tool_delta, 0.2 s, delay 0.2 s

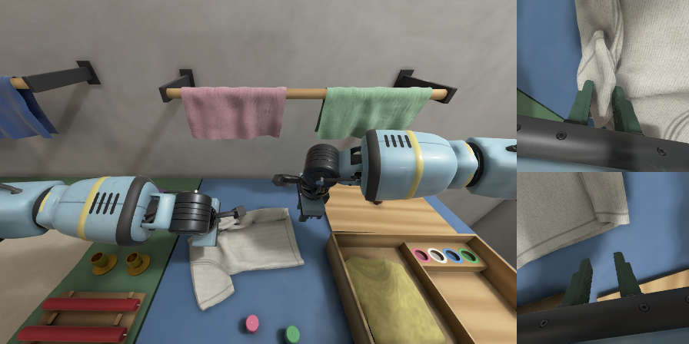R 131 413 333, 0 98 21, 2 -21 98, 29. L -126 447 307, 0 88 47, -1 47 -88, 26. Base. Head 0 38. Camera 480, 0 61 79, 100 0 0

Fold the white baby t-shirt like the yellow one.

L500496485492500500500 B500500500 E500500
